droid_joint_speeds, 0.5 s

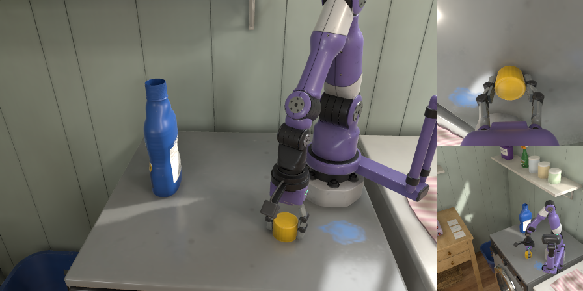R joints -11 8 145 0 28 -12, 189 36 15, 0 0 -100, 39 -92 0, 48. Camera 631 383 529, -54 -67 -50, -77 64 -3

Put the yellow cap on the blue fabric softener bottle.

[0.26, -0.61, -0.19, 0.01, 0.73, -0.80, 0.52]
